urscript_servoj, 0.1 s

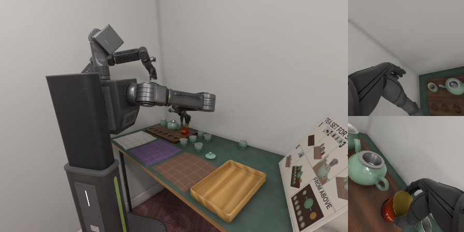R joints 67 57 -85 109 36 -70 79, 542 -255 84, 0 1 -100, 96 -28 0, 57, tips 12 3 104, 20 73 105, 5 73 105, -8 36 47, -18 35 43. L joints 126 12 -99 76 91 -81 65, 568 -17 440, 0 0 -100, -100 0 0, 81, tips 13 10 103, 18 -89 104, 3 -90 105, -11 -90 102, -24 -88 86. Torso joints 689. Base. Camera -581 -550 483, 91 31 -27, 30 -95 -6
servoj([1.1682, 0.9949, -1.4802, 1.9049, 0.6362, -1.2184, 1.3796]) # right
rq_move(75) # right
set_thumb([0.012, 0.003, 0.104]) # right
set_index([0.020, 0.073, 0.105]) # right
set_middle([0.005, 0.073, 0.105]) # right
set_ring([-0.008, 0.036, 0.047]) # right
set_little([-0.018, 0.035, 0.043]) # right
servoj([2.1942, 0.2025, -1.7261, 1.3324, 1.5865, -1.4108, 1.1298]) # left
rq_move(0) # left
set_thumb([0.013, 0.010, 0.103]) # left
set_index([0.018, -0.089, 0.104]) # left
set_middle([0.003, -0.090, 0.105]) # left
set_ring([-0.011, -0.090, 0.102]) # left
set_little([-0.024, -0.088, 0.086]) # left
set_torso([0.689])
set_base([0.000, 0.000, 0.0000])

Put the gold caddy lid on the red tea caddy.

servoj([1.1686, 0.9957, -1.4794, 1.9052, 0.6394, -1.2200, 1.3777]) # right
rq_move(121) # right
set_thumb([0.014, 0.020, 0.104]) # right
set_index([0.019, 0.064, 0.105]) # right
set_middle([0.005, 0.066, 0.104]) # right
set_ring([-0.009, 0.035, 0.047]) # right
